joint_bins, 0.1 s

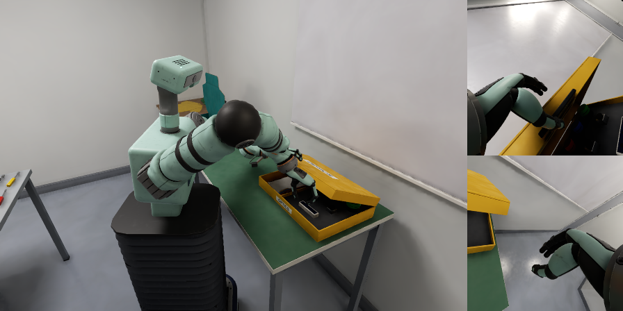R joints 133 54 -120 121 -124 81 -84, 473 -149 1064, 0 0 -100, 88 -48 0, 26, tips 13 20 104, 18 58 105, 4 59 105. L joints 38 56 -46 135 5 -72 93, 497 131 1032, 72 -19 -67, -65 18 -74, 64, tips 13 -1 105, 18 -77 105, 4 -78 105. Torso joints 261. Base. Camera 290 -789 1556, -5 89 -46, 100 3 -4

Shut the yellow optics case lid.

128 128 128 128 128 128 128 85 128 128 128 128 128 128 128 128 128 124 128 126 127 118 136 128 193 128 128 128 128 128 128 128 128 128 128 128 128 128
